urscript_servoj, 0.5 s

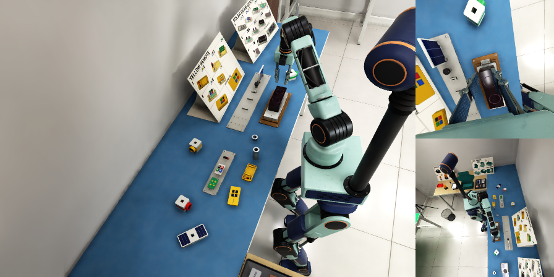R joints 56 48 -26 85 25 52 14, 198 -546 922, 0 -1 -100, -97 24 0, 36. Torso joints 397. Base. Camera 255 785 2036, 18 -61 -77, -98 -19 -8
servoj([0.9727, 0.8400, -0.4607, 1.4810, 0.4309, 0.9155, 0.2458])
rq_move(188)
set_torso([0.397])
set_base([0.000, 0.000, 0.0000])

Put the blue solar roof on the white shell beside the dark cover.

servoj([0.9720, 0.8386, -0.4608, 1.4829, 0.4308, 0.9147, 0.2458])
set_base([-0.038, -0.071, 0.0000])
